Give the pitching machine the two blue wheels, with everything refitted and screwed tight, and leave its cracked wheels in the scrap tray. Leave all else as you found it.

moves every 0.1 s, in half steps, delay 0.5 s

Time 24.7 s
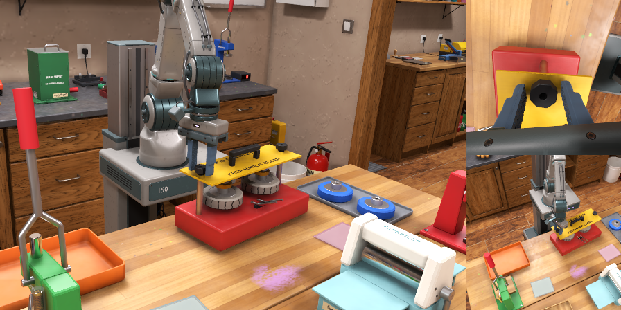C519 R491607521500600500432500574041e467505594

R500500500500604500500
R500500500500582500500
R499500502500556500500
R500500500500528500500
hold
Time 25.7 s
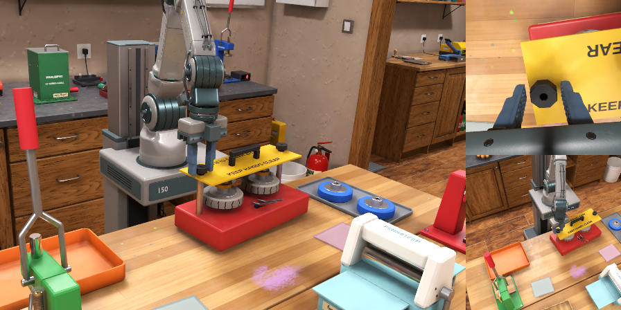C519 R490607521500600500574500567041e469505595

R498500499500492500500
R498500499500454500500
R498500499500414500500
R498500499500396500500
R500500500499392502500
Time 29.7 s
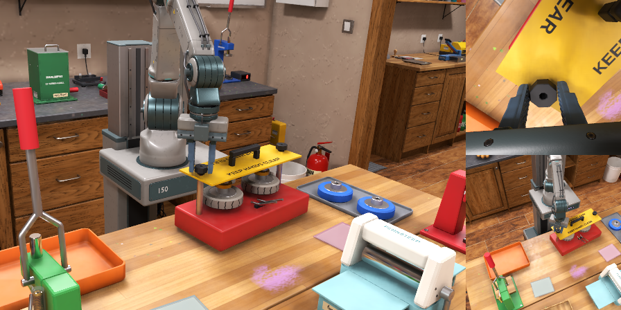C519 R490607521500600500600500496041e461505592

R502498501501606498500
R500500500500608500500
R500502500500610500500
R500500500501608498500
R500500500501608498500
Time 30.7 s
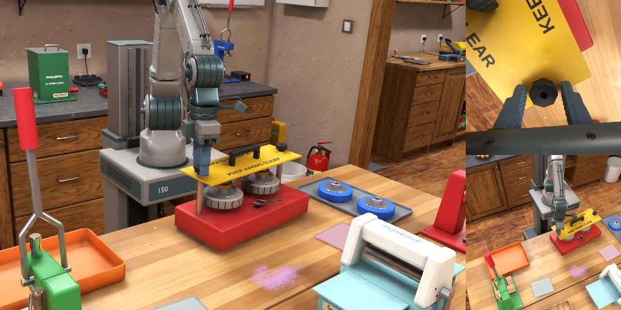C519 R490607521500600500517500401041e463505593

R500500500500608500500
R500500500501608498500
R500500500501608498500
R500500500501608498500
R500500500500608500500
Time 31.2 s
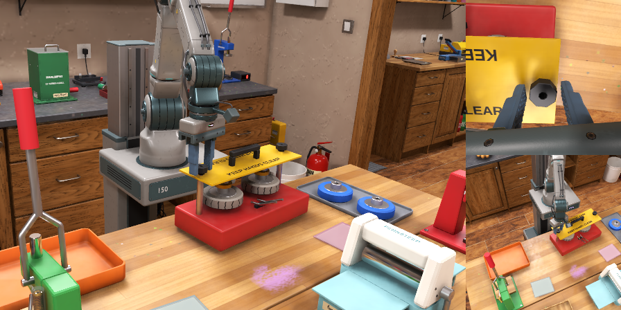C519 R490607521500600500424500435041e465505594

R500500500500608500500
R500500500498610499500
R500500500499610498500
R500500500501608498500
R500500500501608498500
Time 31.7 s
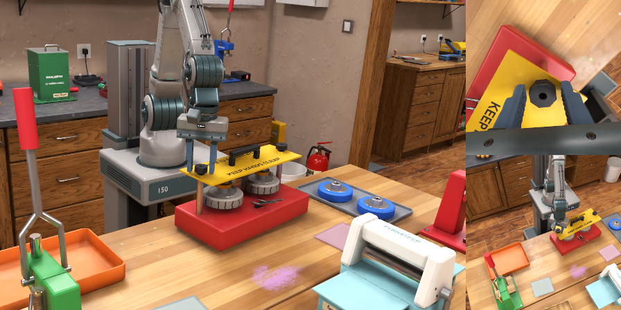C519 R491607521500600500405500531041e467505594

R500500500500608500500
R499498502500608500500e498500499
R500500500501608498500
R499500498499594498500
R502500501500570500500
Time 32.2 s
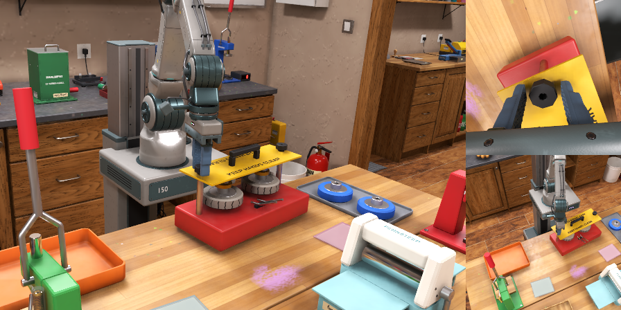C519 R491607521500600500477500597041e468505595

R500500500500542500500
R500500500500518500500
hold
hold
R500500500500498500460
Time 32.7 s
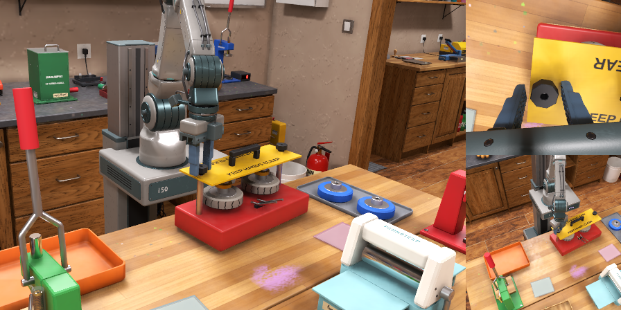C519 R490607521500600500565500576041e469505595

hold
R500500500500500500500
hold
R498500499500476500500
R498500499500432500500
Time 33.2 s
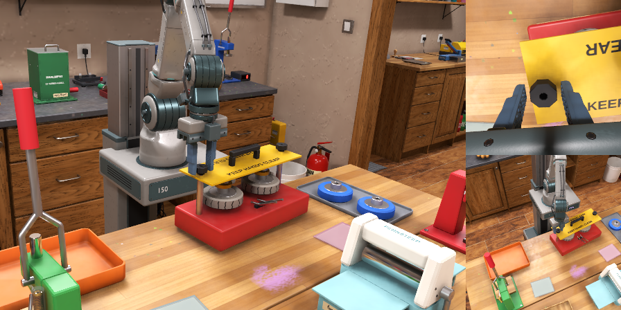C519 R491607522500600500574500567035e469505595

R500500500499402502500
R500500500499392502500
R500500500499392502500
R500500500499392502500
R500500500499390502500
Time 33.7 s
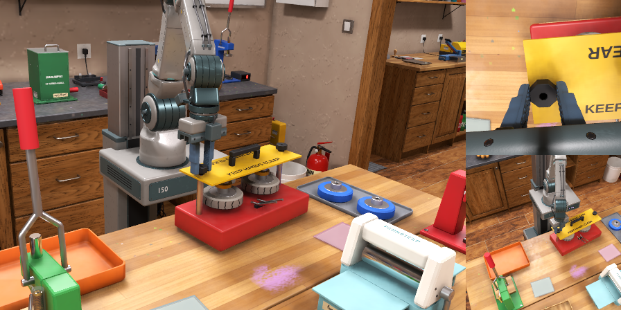C519 R491607522500600500557500582030e468505595

R500500500500390500500
R500500500500392500500
R500500500499392502500
R498500499499392502500
R498500499499390502500
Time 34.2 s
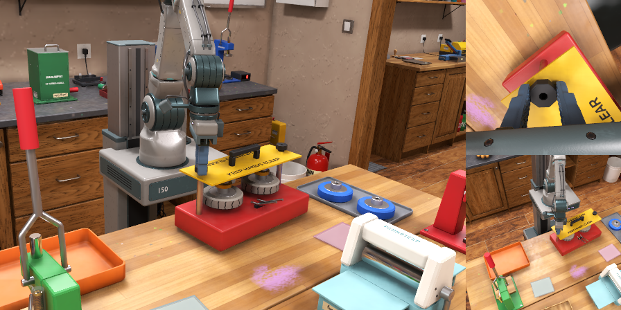C519 R491607521500600500460500591030e467505594

R498500499499390502500
R498500499499392502500
R498500499499392502500
R498500499499392504500
R498500499499392504500
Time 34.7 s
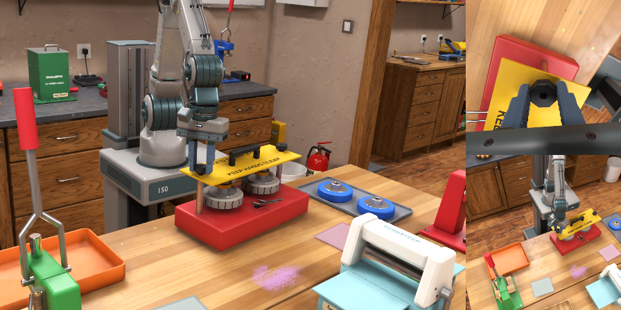C519 R491607521501600500401501513030e465505594

R498500499499390502500
R498500499498390501500
R498500499498392501500
R498500499498392501500
R498500499498390501500
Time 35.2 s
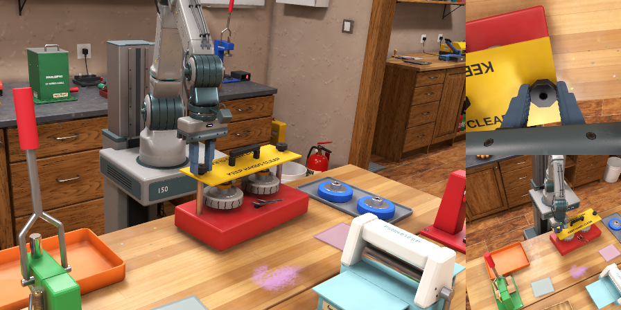C519 R491606521500600500437500422030e464505593

R498500499498392501500
R498500499499392502500
R498500499499392502500
R498500499499392502500
R498500499499404502500
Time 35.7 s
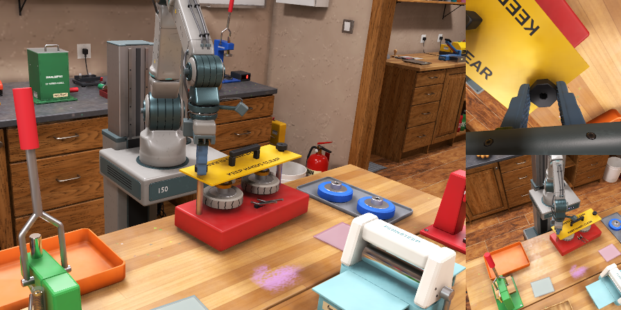C519 R491606522500600500534500406030e463505593

R498500499500430500500
R498500499500458500500
hold
R498500499499496502500
hold
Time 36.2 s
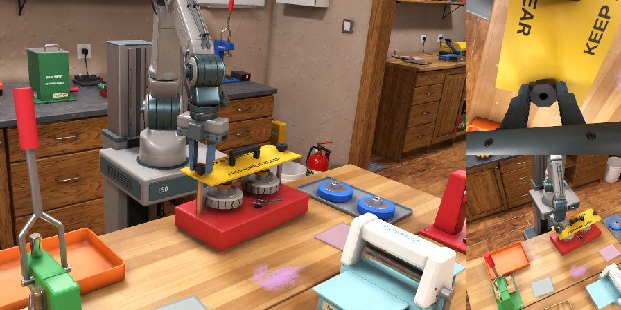C519 R491606522500600500597500476030e461505592

hold
R498500499500500500511
hold
hold
hold
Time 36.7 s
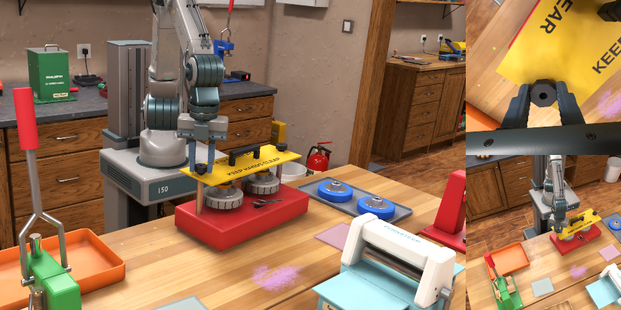C519 R491606522500600500600500495030e461505592

R502500501500526500500
R500500500500568500500
R500500500500598500500
R500500500500608500500
R500500500500608500500
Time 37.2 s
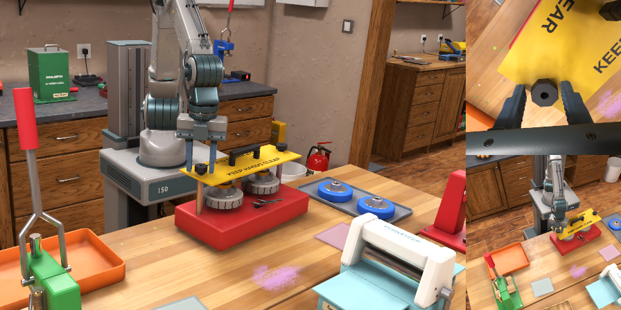C519 R490606521500600500600500495041e461505592

R500498500501608498500
R500498500499610498500
R500500500500610500500
R502502501500608500500
R500502500501608498500
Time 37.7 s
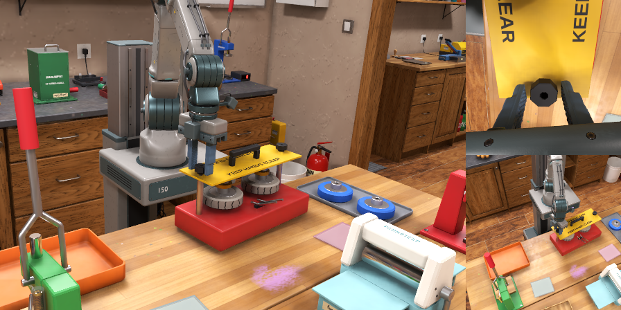C519 R490606521500600500563500422041e462505593

R498500499501608498500
R500498500500608500500
R502500501500608500500
R500500500501608498500
R498500499501608498500
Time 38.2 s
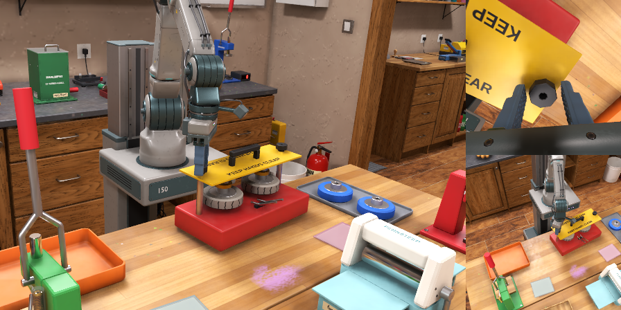C519 R491607521500600500466500406041e464505594

R500500500501610498500
R502500501501610498500
R500500500500608500500
R500500500500608500500
R500500500501608498500
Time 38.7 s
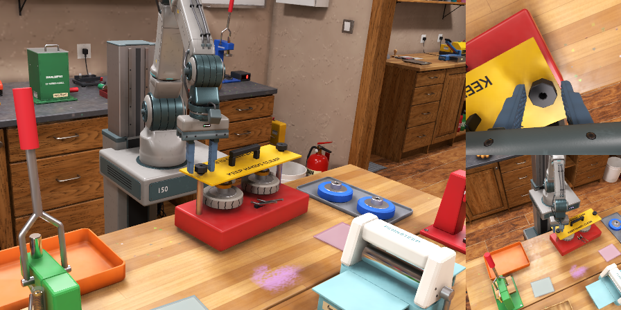C519 R490606521500600500402500480041e465505594

R500500500501608498500
R500500500500608500500
R500500500500608500500
R500500500498608499500
R500500500498610499500e498500501
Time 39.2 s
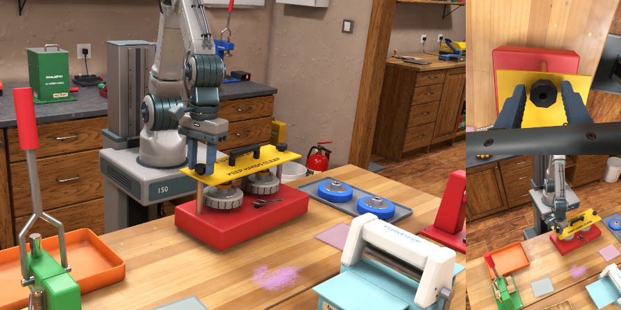C519 R491606521500600500432500573041e467505594

R500500500501610498500
R498498499501594498500
R500500500500568500500
R500500500500542500500
R500500500500518500500
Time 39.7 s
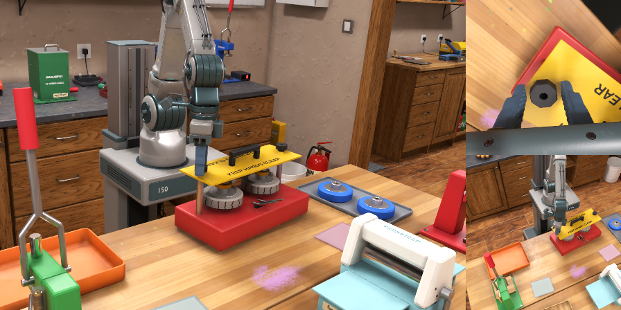C519 R491606521500600500527500596041e468505595

hold
hold
R500500500500500500460
hold
hold
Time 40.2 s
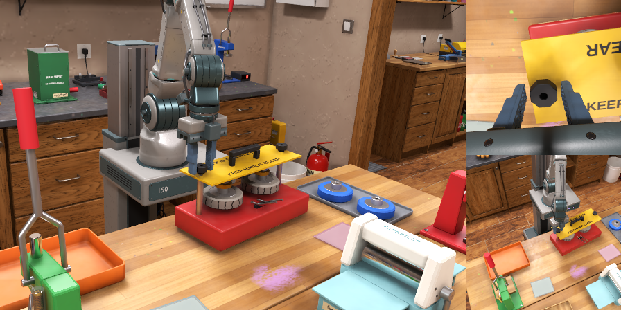C519 R491606521500600500574500567041e469505595

hold
R500500500500476500500
R500500500500434500500
R500500500500404500500
R500500500499396502500
R500498500499394502500
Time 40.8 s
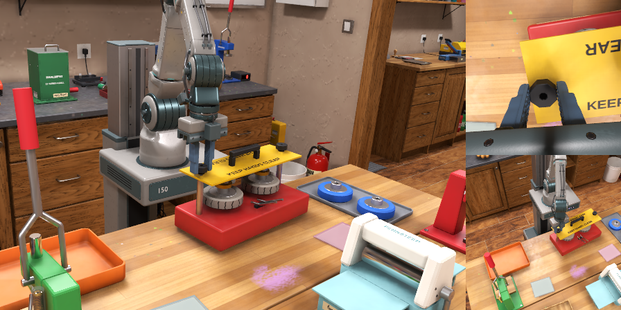C519 R491606522500600500574500567031e469505595

R500498500499394502500
R498498499499394502500
R498498499499394502500
R498498499499394502500
R500498500499396502500
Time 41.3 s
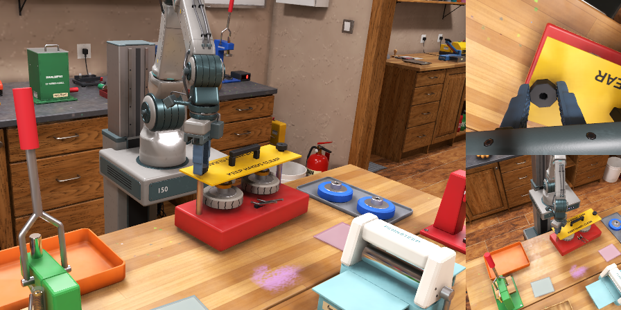C519 R491606522500600500512500599031e467505595

R500498500499396502500
R500498500499394502500
R498498499499394502500
R498498499499394502500
R498498499499394502500
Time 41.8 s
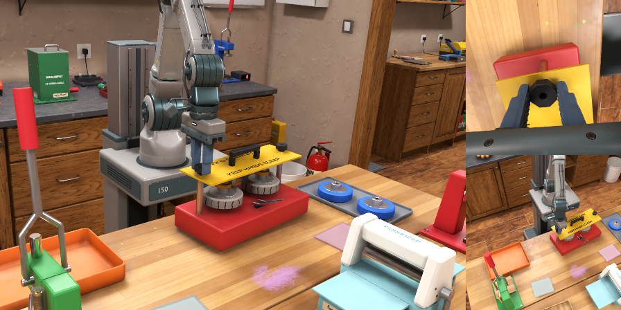C519 R491606521500600500423500564031e466505594

R498496499499394502500
R498496499499394502500
R498496499498396501500
R498496499498396501500
R498496499497394503500
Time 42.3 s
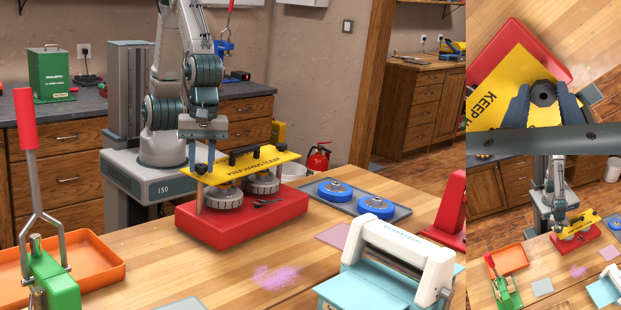C519 R491606521501600500404501471031e465505594

R498496499498394501500
R498496499498394501500
R498496499498394501500
R498496499498396501500
R498496499498396501500
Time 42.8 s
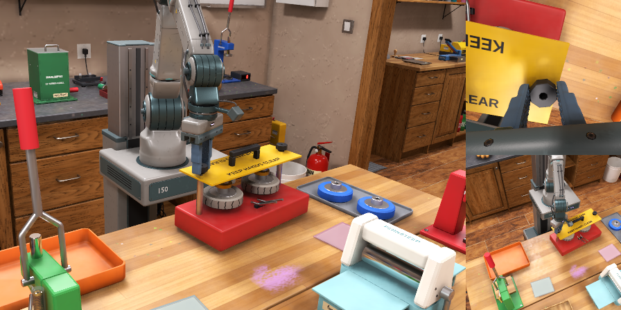C519 R491606522501600501472501404031e463505593

R500498500499394502500
R500500500499408502500
R500500500500432500500
R500500500500458500500
R500500500500482500500
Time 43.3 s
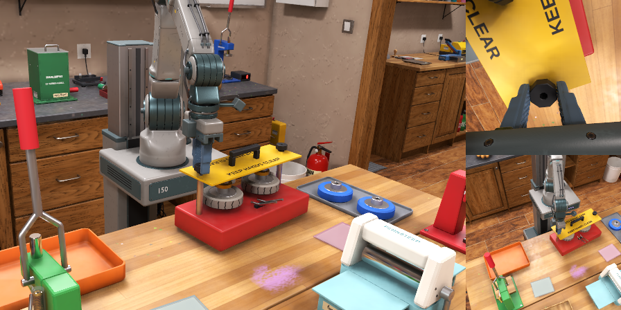C519 R491606522500600500565500424031e462504593

hold
hold
R496478499500508500500
R493460494500516500500
R480462482500524500500
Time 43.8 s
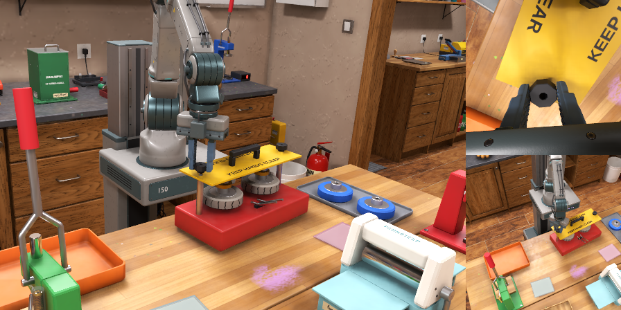C519 R491606521500600500598500479031e461505593

R471476471500532500500
R464492465500536500500
R461502462500536500500
R463512463500536500500
R464520463500536500500
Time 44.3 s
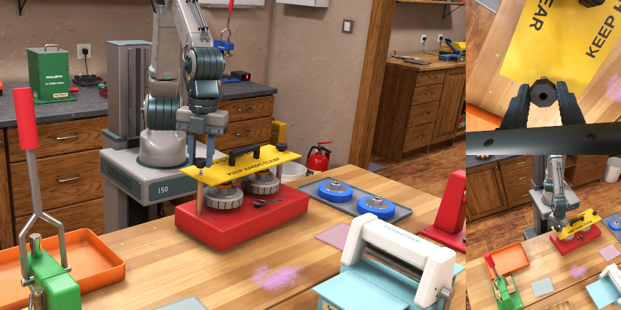C519 R490600521500600499596500472031e461504595

R469530471500536500500
R472538474500536500500
R479546480500534500500
R486550484500534500500
R490552491498536499500
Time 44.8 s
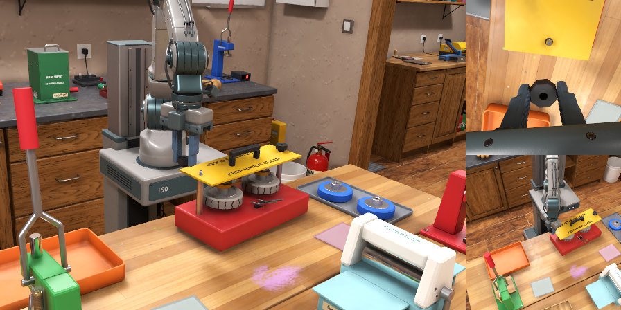C519 R480600511500600500581500441031e460506588

R493554494498536499500
R497554497500536500500
R499554498500536500500
R499554498500534500500
R500554500500534500500
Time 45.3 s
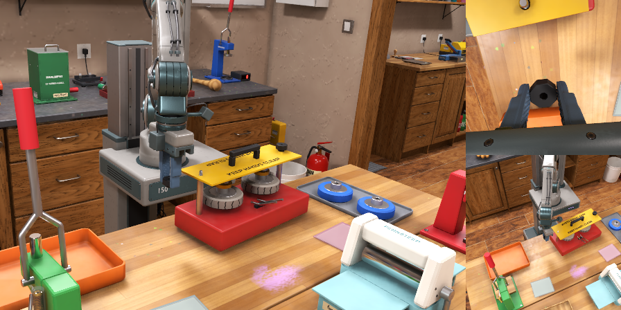C519 R474612505500600500557500418031e460509579

R500554500500536500500
R500554500500536500500
R500554500500536500500
R500554500500534500500
R500548500498530499500
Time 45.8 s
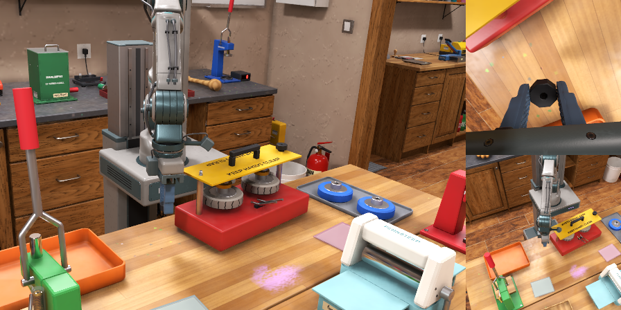C519 R473627504500600500527500404031e463514571

R500542500498526499500
R500534500500516500500
R500526500500506500515
hold
R501502502
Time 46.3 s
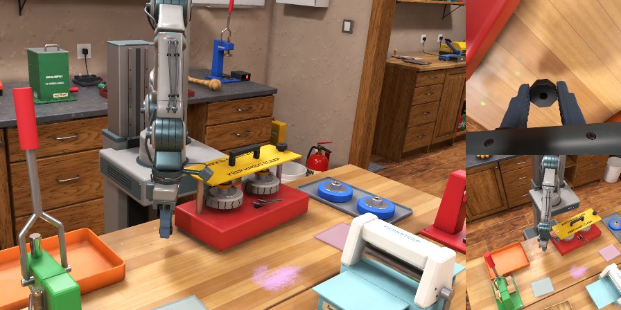C519 R473642504500600500493500400031e466519563

hold
R500500500
hold
hold
hold
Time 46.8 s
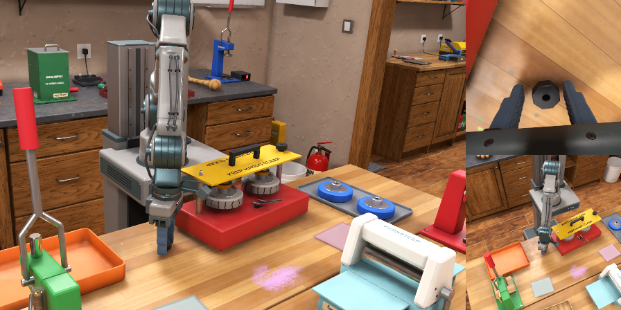C519 R473648504500600500483499401046e468522560

R500472500501504498503
R500442500501510498500
R499422502500522500500
R500416500502532501500
R501412498502536501500
R500412500500536500500
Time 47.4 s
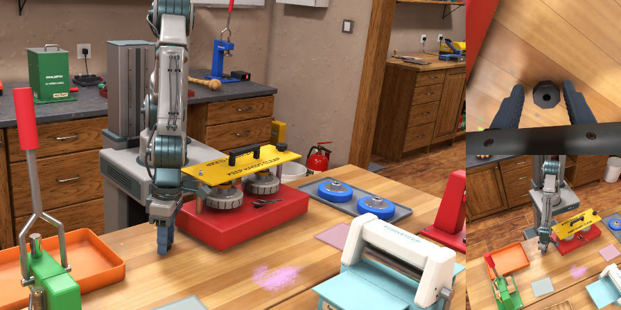C519 R473646504500600500482500402048e467521561

R499412502500536500500
R501414502500536500500
R506414508500536500500
R516418517502536501500
R529428529500536500500
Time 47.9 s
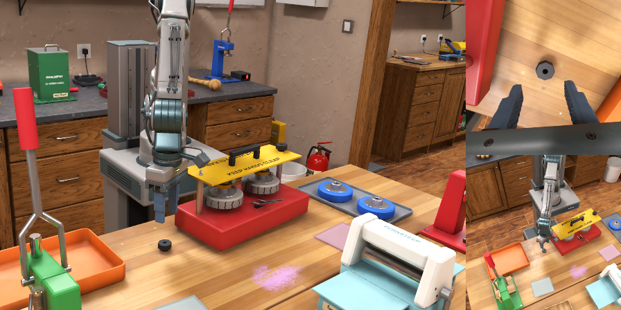C519 R473623504500600500456500410049e467512574

R543442541500536500500
R552462552501536498500
R559480558502536499500
R563492559502536501500
R564496561500536500500
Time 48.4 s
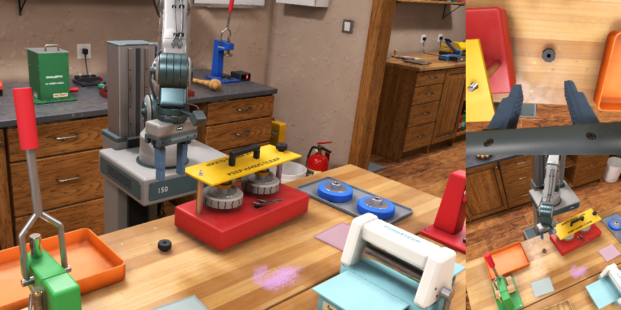C519 R477601508500600499428500431049e466507587

R564498563501536498500
R562498561501536498500
R562500561500536500500
R564500561500536500500
R564498561501536498500
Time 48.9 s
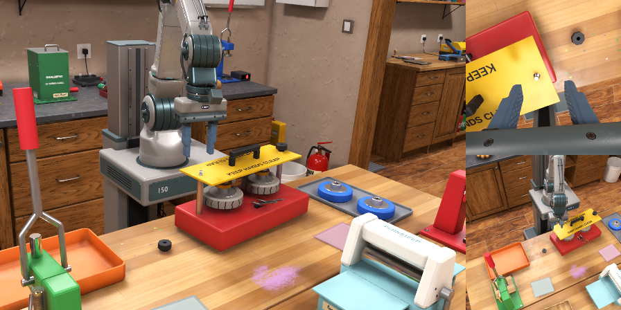C519 R492595523500600500409500459049e465503600

R562498561502536499500
R564498561502536499500
R564498563501538498500
R562498563501538498500
R562500563501536498500
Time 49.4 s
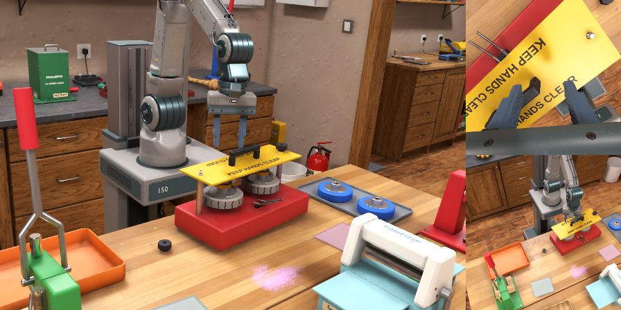C519 R509595540500600499400500492049e464502607

R564500561500536500500
R564500561502536501500
R562502561502536499500
R559508558501534498500
R546514546501528498500
